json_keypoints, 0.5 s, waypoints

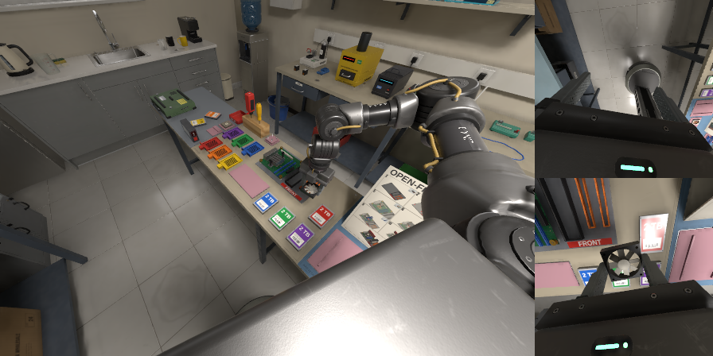R 444 -352 144, 0 0 -100, -90 -44 0, 59. L 478 417 437, 0 0 -100, 0 -100 0, 110. Base. Camera 124 -30 703, 59 -25 -77, -39 -92 0
{"right": {"points": [443.7, -351.1, 263.5, 478.9, -334.2, 143.4, 408.3, -368.8, 143.7]}, "left": {"points": [478.5, 417.5, 556.7, 478.2, 352.3, 436.8, 478.2, 482.3, 436.6]}, "base": [0.0, 0.0, 0.000]}

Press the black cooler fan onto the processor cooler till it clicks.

{"right": {"points": [440.2, -352.1, 264.5, 471.3, -337.4, 144.5, 409.7, -367.6, 144.4]}, "left": {"points": [476.7, 417.0, 557.3, 476.6, 351.9, 437.4, 476.6, 481.9, 437.3]}, "base": [76.2, 6.2, 0.165]}
